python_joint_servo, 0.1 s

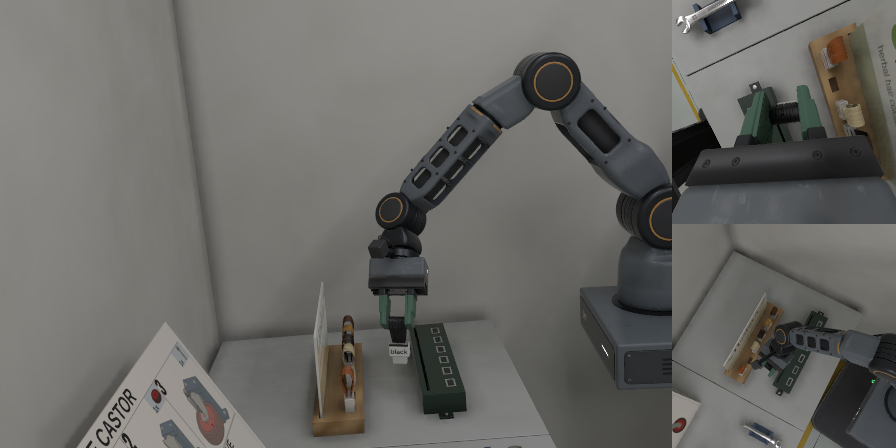R joints -7 31 104 49 47 69, 527 165 158, 8 56 -82, 99 -12 2, 30. Torso joints 559. Camera 451 1373 602, 13 -97 -22, -99 -11 -10
arm.servo_j([-0.129, 0.537, 1.815, 0.857, 0.812, 1.202])
arm.gripper.move(0.030)
torso.move(0.559)

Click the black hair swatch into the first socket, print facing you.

arm.servo_j([-0.124, 0.559, 1.777, 0.800, 0.911, 1.106])
arm.gripper.move(0.000)
